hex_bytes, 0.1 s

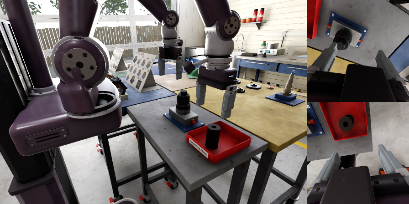R 169 213 428, 0 100 1, 45 1 -89, 91. L 68 174 705, 0 100 0, -66 0 75, 94. Base. Camera 407, -2 40 92, 100 5 0

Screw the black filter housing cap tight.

done
